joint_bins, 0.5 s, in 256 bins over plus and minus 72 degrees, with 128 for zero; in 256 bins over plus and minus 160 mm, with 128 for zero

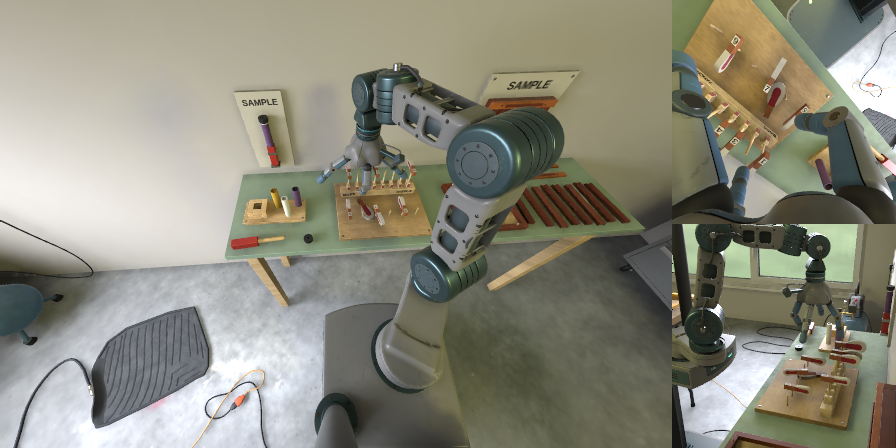R joints 27 -56 3 102 0 75 -66, 504 81 158, 0 0 -100, -7 100 0, 160, tips 0 -126 136, 32 0 157, 0 124 138, -89 0 158. Torso joints 519. Base. Camera 11 163 646, 57 0 -82, -1 -100 0

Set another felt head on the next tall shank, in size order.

126 119 131 152 128 102 139 255 128 128 128 128 128 128 128 128 128 128 128 128 128 128 128 128
